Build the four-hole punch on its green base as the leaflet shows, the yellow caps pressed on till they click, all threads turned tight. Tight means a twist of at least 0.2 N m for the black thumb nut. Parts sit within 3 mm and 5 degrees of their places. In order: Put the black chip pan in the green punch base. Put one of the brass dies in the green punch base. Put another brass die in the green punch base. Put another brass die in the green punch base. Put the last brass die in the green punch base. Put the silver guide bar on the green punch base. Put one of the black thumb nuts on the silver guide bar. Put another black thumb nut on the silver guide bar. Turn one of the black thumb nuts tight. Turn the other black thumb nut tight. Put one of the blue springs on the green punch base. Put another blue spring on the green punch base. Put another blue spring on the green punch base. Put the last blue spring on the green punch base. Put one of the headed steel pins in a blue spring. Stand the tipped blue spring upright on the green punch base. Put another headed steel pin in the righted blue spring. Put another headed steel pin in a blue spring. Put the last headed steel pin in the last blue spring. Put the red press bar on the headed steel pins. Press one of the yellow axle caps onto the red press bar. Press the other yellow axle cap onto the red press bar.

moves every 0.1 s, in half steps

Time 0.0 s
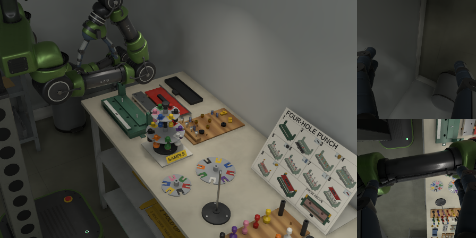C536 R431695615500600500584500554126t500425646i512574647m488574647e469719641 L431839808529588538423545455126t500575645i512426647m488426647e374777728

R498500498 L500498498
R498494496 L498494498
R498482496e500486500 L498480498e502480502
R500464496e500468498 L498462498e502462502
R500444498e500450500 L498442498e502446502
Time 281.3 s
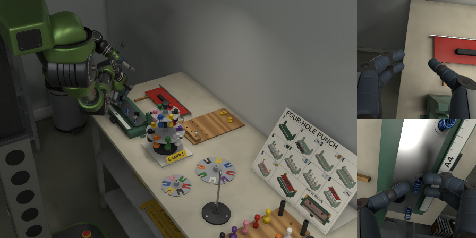C536 R440793689500600500443500418020t500481629i512518630m488518630e430727588 L447773743559571538554500416040t500529646i512472646m488472647e380743654

hold
R500498498
R500498498
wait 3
R500500496
R500502496502500502500
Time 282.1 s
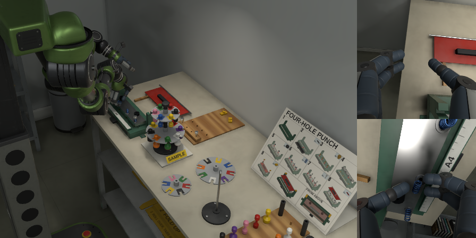C536 R440794689500600500443500418020t500481629i512518630m488518630e430726588 L447773743559571538554500416040t500529646i512472646m488472647e380743654

R500504496
R500504496
R500504498
R500504498
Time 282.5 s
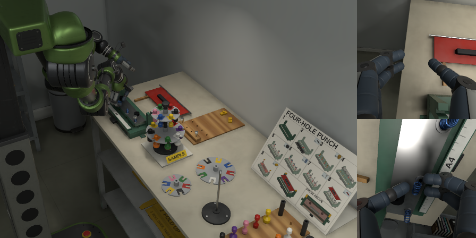C536 R440795689499600500443500417020t500481629i512518630m488518630e430727588 L447773743559571538554500416040t500529646i512472646m488472647e380743654

R500504498
hold
R500502496
R500502496
R500504496i500500501
Ri500500501
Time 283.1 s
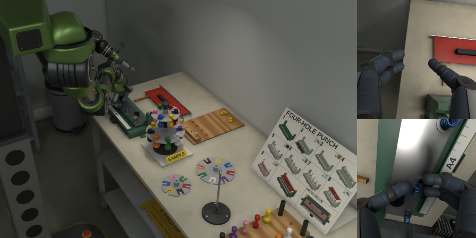C536 R440796689499600501443500418020t500481629i512518629m488518630e430727588 L447773743559571538554500416040t500529646i512472646m488472647e380743654

R500498498
Ri500500502
hold
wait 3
R500500496498500500500t500498500i500503501m500502500
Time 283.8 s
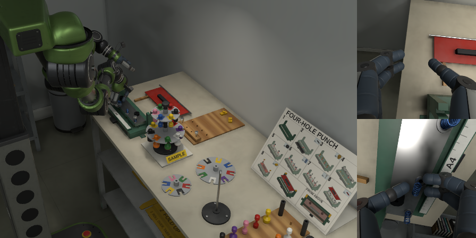C536 R440795689499600500443500418020t500481629i512518630m488518630e430727588 L447773743559571538554500416040t500529646i512472646m488472647e380743654

R500498496494500503500
R500496496492500503500i500504501
R500498498492500503500
hold
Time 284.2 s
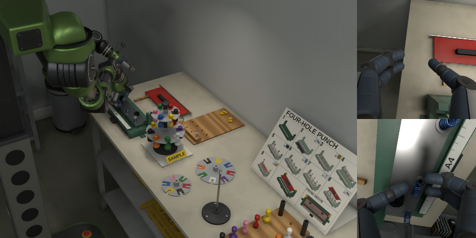C536 R440795689498600497443496418024t500479629i512521631m488520630e430725590 L447773743559571538554500416040t500529646i512472646m488472647e380743654

R500500498i500500499
hold
R500502496
hold
R500504496
hold
R500498498t500499501
